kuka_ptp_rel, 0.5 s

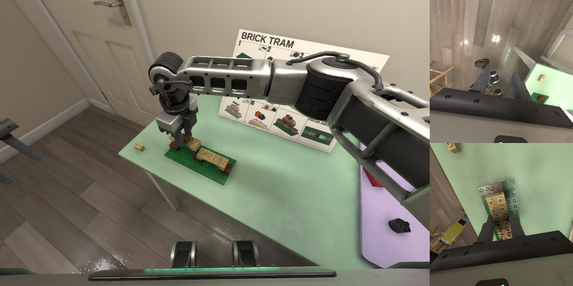R joints 81 -3 -90 75 -98 88 17, 423 88 80, 0 0 -100, 87 -49 0, 30. L joints 77 100 -71 128 95 -93 94, 280 399 170, 0 0 -100, 91 -41 0, 46. Torso joints 355. Base. Head -1 53. Camera 114 -1 460, 61 -1 -80, -1 -100 0

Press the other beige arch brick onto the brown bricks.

R: PTP_REL {A1 -0.31, A2 -0.06, A3 -0.25, A4 -0.08, A5 -0.24, A6 -0.30, A7 0.02}
R: GRIP(0.0)
